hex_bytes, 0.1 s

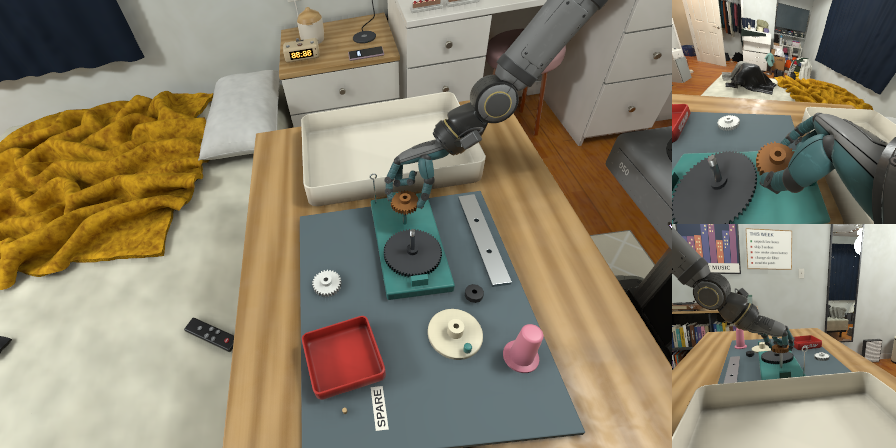R 53 535 515, -25 82 -52, -90 0 43, 28, tips 13 11 105, 12 66 105, 5 38 53. Base. Camera 634, -10 75 66, 99 14 0

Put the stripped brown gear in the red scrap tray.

89280B788800800800D6B800800800800800800800800800800800800
